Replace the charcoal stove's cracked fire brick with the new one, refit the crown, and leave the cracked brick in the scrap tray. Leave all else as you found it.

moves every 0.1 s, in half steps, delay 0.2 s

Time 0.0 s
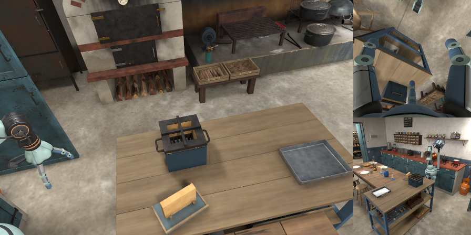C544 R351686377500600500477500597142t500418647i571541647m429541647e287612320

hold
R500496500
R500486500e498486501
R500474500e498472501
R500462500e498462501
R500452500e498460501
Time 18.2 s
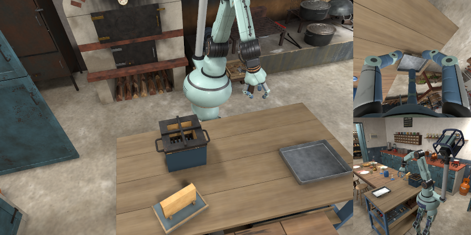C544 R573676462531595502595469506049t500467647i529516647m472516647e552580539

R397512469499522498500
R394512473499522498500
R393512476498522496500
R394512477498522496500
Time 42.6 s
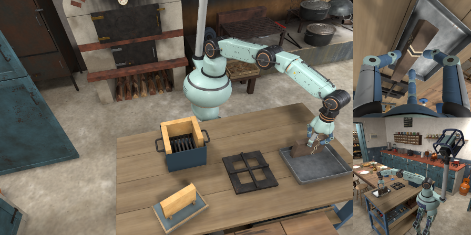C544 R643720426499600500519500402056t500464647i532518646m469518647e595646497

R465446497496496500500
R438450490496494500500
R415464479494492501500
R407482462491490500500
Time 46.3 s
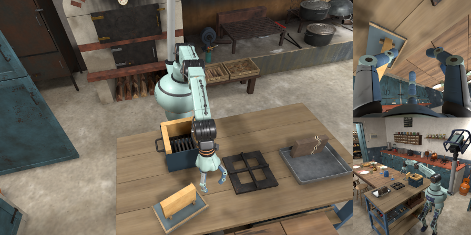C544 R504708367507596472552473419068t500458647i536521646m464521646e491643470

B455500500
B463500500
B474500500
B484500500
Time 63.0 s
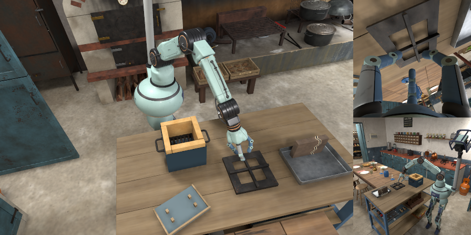C544 R557723409532592476574460445049t500467646i528516647m472516647e503619489

R514516491498496496500
R508510494
R505506497
R504504498
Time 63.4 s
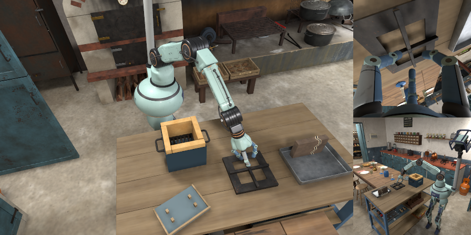C544 R561727407534591476575458448049t500467646i528516647m472516647e504624486

hold
R500502500
hold
hold
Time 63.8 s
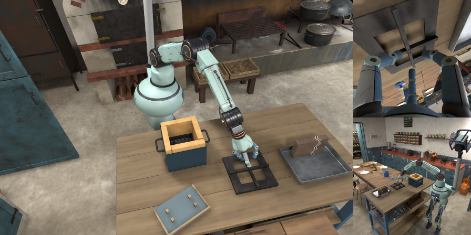C544 R561728407534591476575458448049t500467646i528516647m472516647e505625486

hold
R499512498
R499526498
R499544498
R499558498
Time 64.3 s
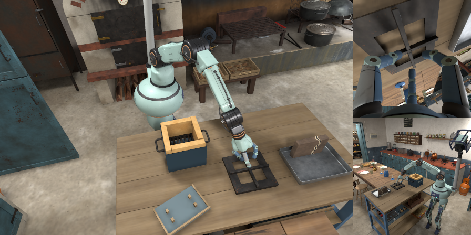C544 R561730407534591476575458448049t500467646i528516647m472516647e505626485

R500556500
R502542499
R506524495
R508514494
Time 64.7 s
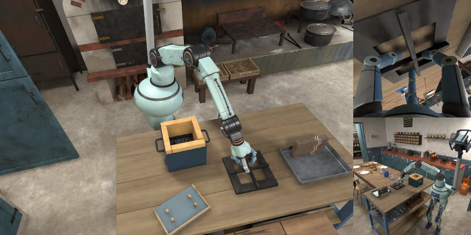C544 R561741407534591476575458448049t500467646i528516647m472516647e507633483

R507504497
hold
hold
hold
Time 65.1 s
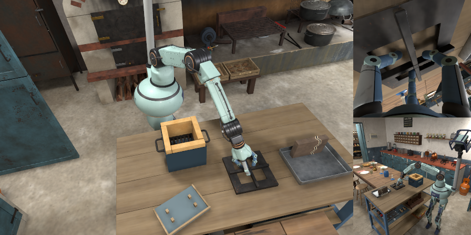C544 R562743406534591476575458448050t500467646i528516647m471516647e507636482

Rt500504500i495497500m505498500
hold
Rt500504501i495497500m505498500
Rt500504500i495497499m506498499
Rt500505500i495497500m506498500
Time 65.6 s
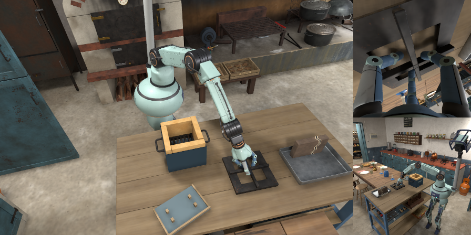C544 R562743406534591476574458448042t500471647i524514647m473514647e507636482

Rt500506500i495497500m506498500
Rt500505500i496498500m506498499
Rt500505500i495497500m508498499
Rt500505500i495497500m508498499
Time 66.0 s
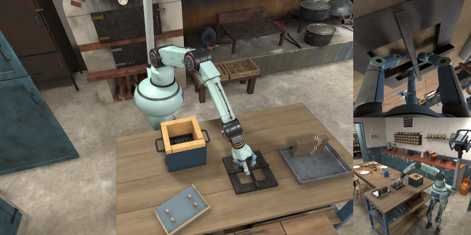C544 R562743406534591476574458448031t500478647i519511647m476511648e507635482

Rt500505500i495498500
Rt500505500i494498499m508499499
Rt500505500i493498499m508499499
Rt500505500i497500499m509499499
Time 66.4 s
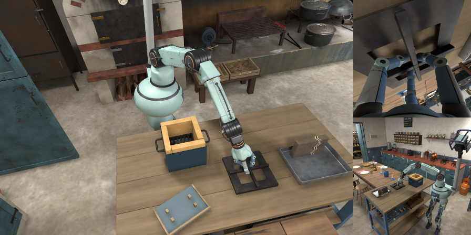C544 R562743406534591476574458448022t500484647i516508648m479508648e507635482

R502502499t500504498i491497496m511498496
Rt500514492i478489487m524491487
Rt500522485i467483475m534485476
Rt500524484i464482471m537484472
Rt500521486m536484474
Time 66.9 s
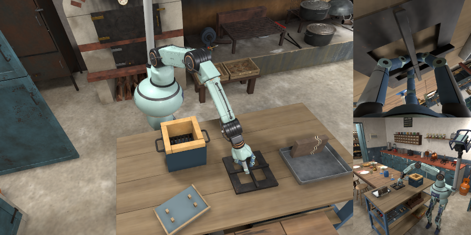C544 R562743405534591476575458448016t500489645i516506647m481506647e507636482

Rt500520488i465484473
Ri464484473m535485475
hold
R504492503
R504482503
R503458501
R501426497i463485471m535487474
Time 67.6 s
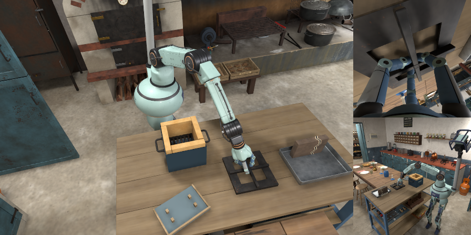C544 R562743406534591477575459448014t500491644i516506647m483506647e507636482

R499402498t500522485i465484472m534485474
R496384502
R492384506
R485390510
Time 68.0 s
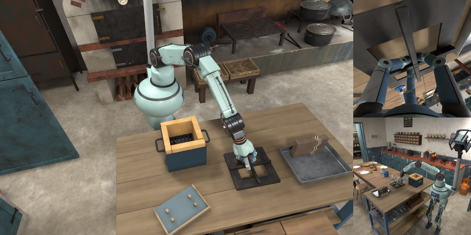C544 R563730406534591476575459448014t500490645i516505647m483504647e505626486

R468404522
R449414533
R435426544499500498500
R432430548
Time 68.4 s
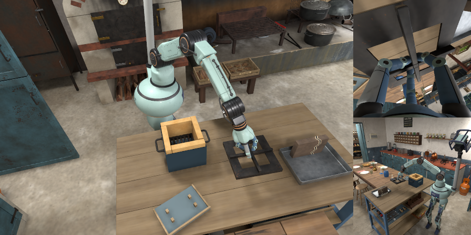C544 R558709409534591476575458448013t500490644i516505647m483504647e499611493

R429434547
R422440546
R417450544
R413460541
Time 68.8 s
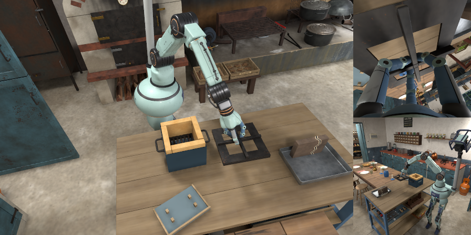C544 R543697418535591476574457448013t500490644i516505647m483504647e490596504

R407470538500498500500t500521486i465483472m535487474
R402480536
R401490534
R402496531
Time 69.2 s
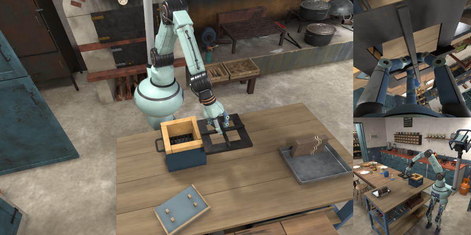C544 R524691427535590476575457449013t500490644i516505647m483504647e480587513

R403498529
R400498528
R403498529
R411498527500498500500
